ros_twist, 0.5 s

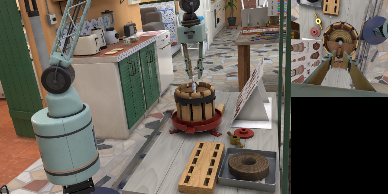R 672 -185 274, 1 0 -100, -76 65 -1, 32. Base. Camera 13 -1497 690, 27 91 -33, 94 -32 -13

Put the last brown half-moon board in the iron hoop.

twist: {linear: {x: 0.096, y: 0.152, z: -0.051}, angular: {x: 0.00, y: 0.00, z: 0.00}}
gripper: {position: 0.032}
cmd_vel: {linear: {x: 0.000, y: 0.000}, angular: {z: 0.000}}
